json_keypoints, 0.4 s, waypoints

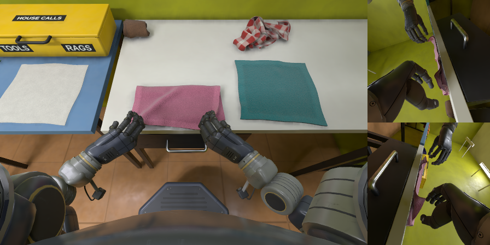R 332 -95 828, 95 4 -30, 5 96 27, 38, tips 15 20 124, 21 73 125, 4 74 125, -13 74 121, -27 75 109. L 330 162 828, 95 -3 -30, -5 97 -24, 40, tips 12 -3 124, 20 -41 116, 4 -75 126, -12 -74 121, -28 -75 109. Base. Head 0 62. Camera 100 -1 1269, 47 0 -89, 0 -100 0
{"right": {"points": [217.3, -99.2, 864.2, 330.2, -122.6, 820.1, 333.0, -66.8, 836.0], "thumb": [15.5, 20.5, 124.4], "index": [21.0, 73.3, 125.4], "middle": [4.4, 73.9, 125.4], "ring": [-12.7, 74.3, 121.4], "little": [-27.4, 75.5, 109.2]}, "left": {"points": [216.0, 164.6, 864.9, 328.7, 190.6, 821.2, 331.8, 132.4, 835.8], "thumb": [12.4, -3.2, 124.0], "index": [20.4, -41.2, 116.1], "middle": [4.2, -75.4, 125.6], "ring": [-12.5, -73.7, 121.5], "little": [-27.7, -75.4, 109.3]}, "base": [0.0, 0.0, 0.000], "head": [-0.001, 1.082]}

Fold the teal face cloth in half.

{"right": {"points": [213.6, -99.7, 865.4, 326.7, -123.0, 821.8, 329.5, -67.3, 837.7], "thumb": [15.3, 20.2, 124.4], "index": [21.3, 73.6, 125.2], "middle": [3.5, 74.0, 124.6], "ring": [-12.6, 74.3, 121.4], "little": [-27.6, 75.9, 109.4]}, "left": {"points": [212.3, 164.6, 865.8, 325.2, 191.0, 822.5, 328.3, 132.1, 837.2], "thumb": [12.2, -3.6, 124.0], "index": [20.2, -41.9, 115.9], "middle": [4.3, -75.6, 125.6], "ring": [-12.5, -73.8, 121.5], "little": [-27.6, -75.5, 109.3]}, "base": [-16.0, 0.0, 0.000], "head": [-0.001, 1.081]}
